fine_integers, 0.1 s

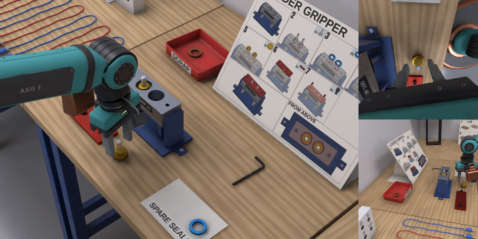R 420 19 47, 0 0 -100, -97 -26 0, 48. Camera -18 -731 956, 45 56 -70, 77 -63 0
42006,1859,4692,24896,-19148,-1,4837

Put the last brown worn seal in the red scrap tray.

41958,1846,3993,24907,-19158,14,4836
